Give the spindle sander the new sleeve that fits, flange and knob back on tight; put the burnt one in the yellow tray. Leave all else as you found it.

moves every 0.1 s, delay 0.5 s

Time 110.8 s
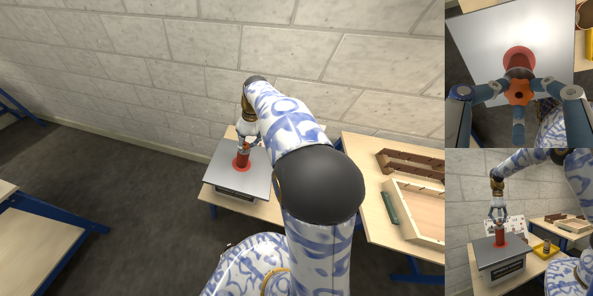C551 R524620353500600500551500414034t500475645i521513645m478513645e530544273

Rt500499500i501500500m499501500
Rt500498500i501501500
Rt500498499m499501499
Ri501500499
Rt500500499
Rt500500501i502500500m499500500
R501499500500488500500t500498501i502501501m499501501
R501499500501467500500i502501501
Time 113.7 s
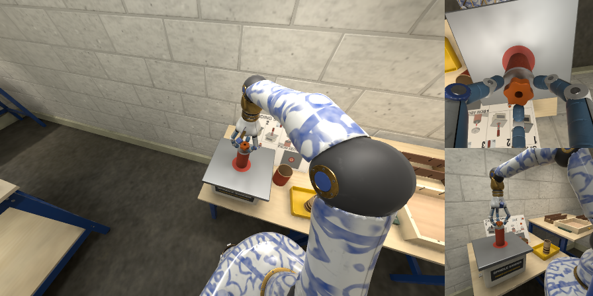C551 R524620353500600501435499576048t500468646i527516647m472516646e543543274

R500500500500449500500
R500500499500449500500
R500500499500449500500
R500500500500460500500
R500500500500482500500
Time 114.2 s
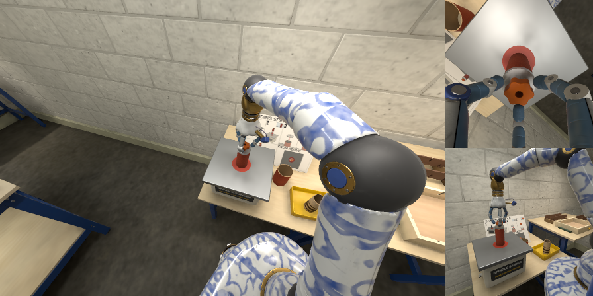C551 R524620353499600500401499487048t500468646i527516647m472516646e547543276

R500499500501496500500
R500499500
Rt500505500i495497500m504498500
Rt500511500i491495500m509495500
Rt500507498i490494497m510495497
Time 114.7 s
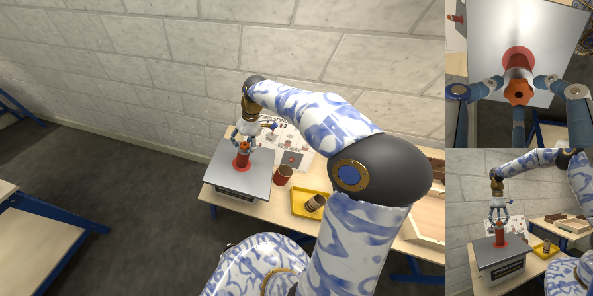C551 R524620353500600500444500417048t500468646i527516647m472516646e551544277

Rt500499500i500499500m501500500
Rt500509497i488493495m511494496
Rt500522491i474485486m525486487
Rt500533483i462478472m537479474
Rt500533482i461478471m537479473
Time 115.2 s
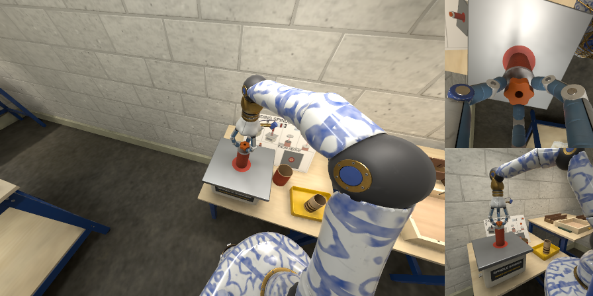C551 R524620353500600501445500417039t500473647i524514647m476513647e552544277

R500499500500512500500t500532482
R500499499500533500500i462477471
R500499499500547500500e490498497
R500499500499551500500
R500499500500552500500
R500499500500552500500
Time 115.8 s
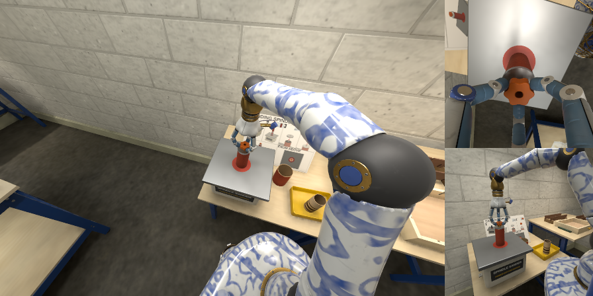C551 R524620353500600501445500417035t500475646i522513646m478513646e552544277

R500499500500551500500
R500499500500551500500
R500499500500551500500
R500499500500551500500
R500499500500551500500
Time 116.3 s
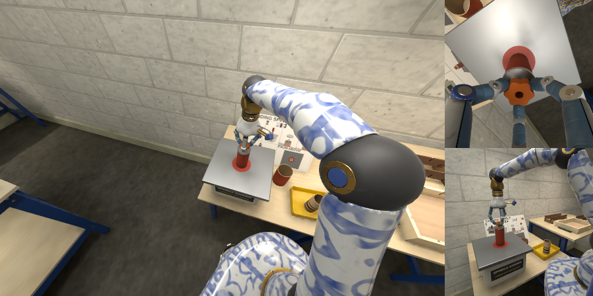C551 R524620353500600500401500485034t500475646i522513646m478513646e547543276

R500499500500551500500
R500499500500552500500
R500499500500551500500
R500499500500551500500
R500499500500551500500e490500498
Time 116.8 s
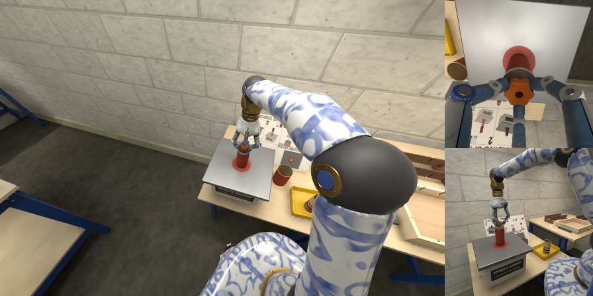C551 R524620353500600500433500574034t500475646i522513646m478513646e544543275

R500499500500551500500
R500499500500551500500
R500499500500551500500
R500499500500552500500
R501499500500551500500
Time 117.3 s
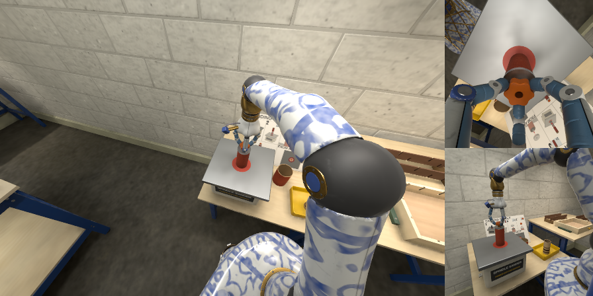C551 R524620353500600500526500597034t500475646i522513646m478513646e540543274

R501499500500551500500
R501499500500551500500
R500499500500552500500
R500499500500552500500
R501499500500551500500
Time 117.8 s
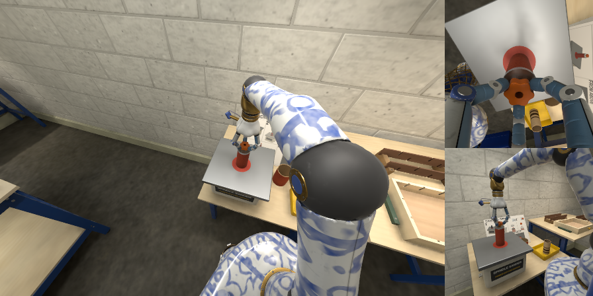C551 R524620353500600500595500531034t500475646i522513646m478513646e536543273

R501499500500539500500
R500499500500518500500
hold
hold
R500499500500500500500t500524488i471481481m529483482
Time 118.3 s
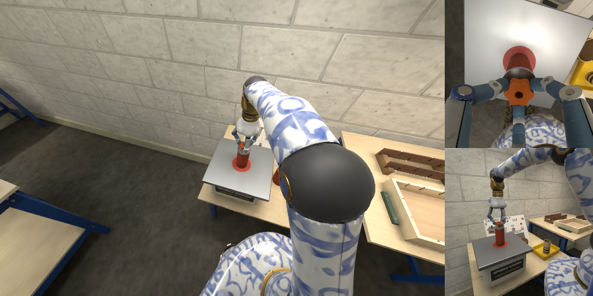C551 R524621353500600500578501437034t500475646i522513646m478513646e532544273

Rt500509497i489493496m511493496
Rt500499500i500500501m500500501
Rt500499500i501500500m499501500
Rt500499499i501500499m499501499
Rt500499499i502500499m499501499
Rt500497499i503501499m498502499
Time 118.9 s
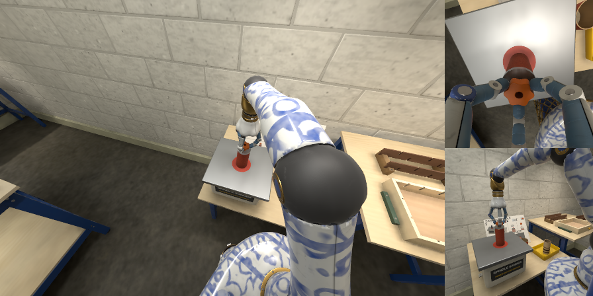C551 R524621353500600500551500414034t500475646i522513646m478513646e531544273

Rt500496500i503501500m498502500
Rt500498500
Rt500499500i502501500
R501499500500496500500t500499500
R501499500500478500500t500499501m499500500
R500500500500459500500
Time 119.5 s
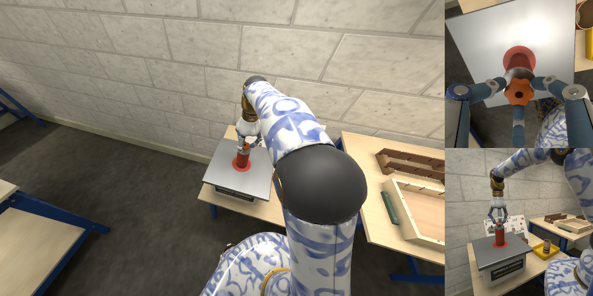C551 R524620353500600500551501414042t500471646i525515646m474515646e531544273

R500500500500450500500
R500500500500449500500e504499500
R500500500501449500500
R500500499501449500500
R501499499500449500500
R500499500500448500500
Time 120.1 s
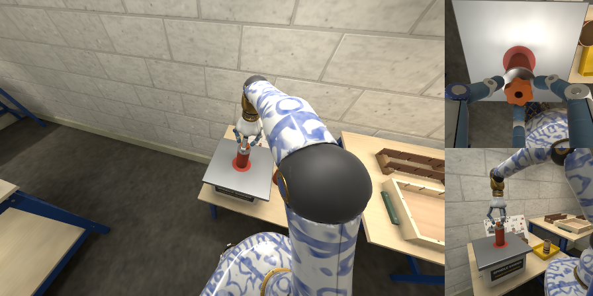C551 R524620353500600500576500435047t500468646i527516646m473516646e532544273

R500500500500449500500
R501500500500449500500
R500500500500449500500
R500500500500449500500
R500500500500449500500
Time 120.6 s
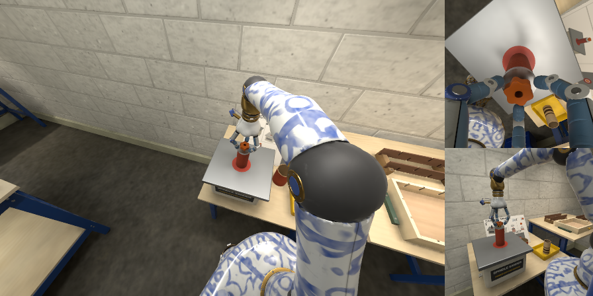C551 R524620353500600500596500529047t500468647i527516646m473515646e536543273

R500500500500449500500
R500500500500449500500
R500500500500449500500
R500500500500449500500
R500499500500449500500
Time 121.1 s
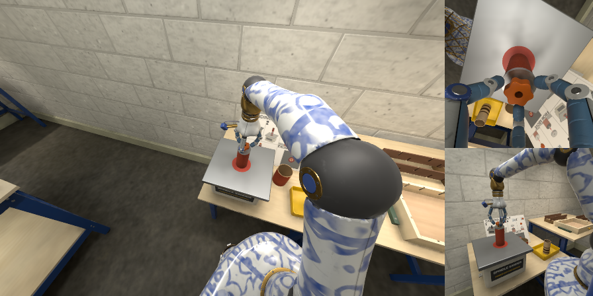C551 R525620353500600501528500596047t500468647i527516646m473515646e540543274

R500499500500449500500
R500500499500449500500
R500500500500449500500e503501501
R500500500500449500500
R500500500500448500500
